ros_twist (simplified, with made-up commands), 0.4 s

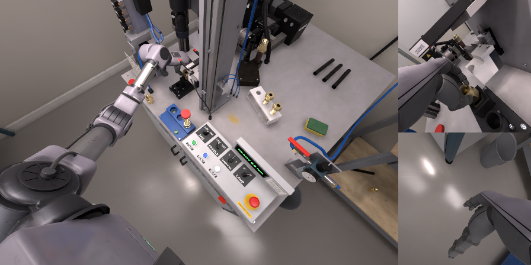R 7 -414 589, -67 -19 -71, 73 -5 -68, 96, tips 15 -12 123, 26 106 124, 5 106 125, -16 106 122, -40 102 103. L 627 476 964, 21 -4 -98, -89 40 -21, 24, tips 15 -27 124, 22 -65 125, 5 -67 126, -12 -43 56, -28 -40 51. Base. Head 40 68. Camera 204 36 1635, 29 24 -93, 64 -77 0

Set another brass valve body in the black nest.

right_twist: {linear: {x: 0.000, y: 0.000, z: 0.000}, angular: {x: 0.00, y: 0.00, z: 0.00}}
right_gripper: {position: 0.096}
right_thumb: {thumb_x: 0.000, thumb_y: 0.000, thumb_z: 0.000}
right_index: {index_x: 0.000, index_y: 0.000, index_z: 0.000}
right_middle: {middle_x: 0.000, middle_y: 0.000, middle_z: 0.000}
right_ring: {ring_x: 0.000, ring_y: 0.000, ring_z: 0.000}
right_little: {little_x: 0.000, little_y: 0.000, little_z: 0.000}
left_twist: {linear: {x: 0.001, y: -0.004, z: -0.018}, angular: {x: -0.01, y: 0.00, z: 0.09}}
left_gripper: {position: 0.010}
left_thumb: {thumb_x: 0.000, thumb_y: 0.000, thumb_z: 0.000}
left_index: {index_x: 0.000, index_y: 0.000, index_z: 0.000}
left_middle: {middle_x: 0.000, middle_y: 0.000, middle_z: 0.000}
left_ring: {ring_x: 0.000, ring_y: 0.000, ring_z: 0.000}
left_little: {little_x: 0.000, little_y: 0.000, little_z: 0.000}
cmd_vel: {linear: {x: 0.000, y: 0.000}, angular: {z: 0.000}}
head: {pan: 0.00, tilt: 0.00}
